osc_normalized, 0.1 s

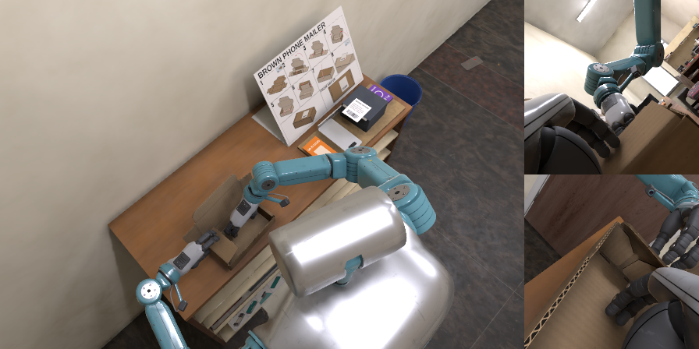R 418 -27 17, 10 1 -100, 1 100 2, 65, tips 14 6 124, 22 86 125, 4 86 125. L 420 97 72, 12 -68 -72, -1 73 -69, 44, tips 15 -18 124, 21 -77 125, 4 -77 125. Base. Camera -9 198 1223, 38 -29 -88, -69 -72 -6

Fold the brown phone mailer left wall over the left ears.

[0.000, 0.000, 0.000, 0.000, 0.000, 0.000, -0.30, 0.000, 0.000, 0.000, 0.000, 0.000, 0.000, 0.000, 0.000, 0.000, -0.002, -0.003, -0.008, 0.059, -0.013, 0.006, 0.09, 0.000, 0.000, 0.000, 0.005, 0.011, 0.000, 0.000, 0.009, -0.006, 0.000, 0.000, 0.000]
